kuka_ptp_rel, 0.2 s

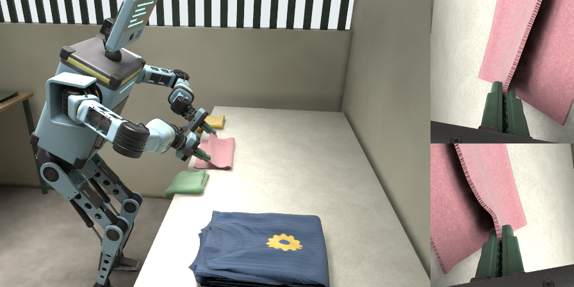R joints 110 40 -110 126 12 -68 13, 529 -110 846, 78 21 -59, 60 0 80, 3. L joints 94 49 -92 130 10 -72 -1, 519 157 849, 79 -15 -59, -59 1 -80, 3. Torso joints 384. Base. Camera 729 -1481 1540, -11 90 -41, 99 12 0

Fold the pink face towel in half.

R: PTP_REL {A1 -2.76, A2 -0.04, A3 -1.00, A4 1.35, A5 -7.58, A6 -2.92, A7 1.95}
R: GRIP(0.0)
L: PTP_REL {A1 -3.00, A2 0.42, A3 -1.23, A4 1.70, A5 -8.21, A6 -1.29, A7 2.19}
L: GRIP(0.0)
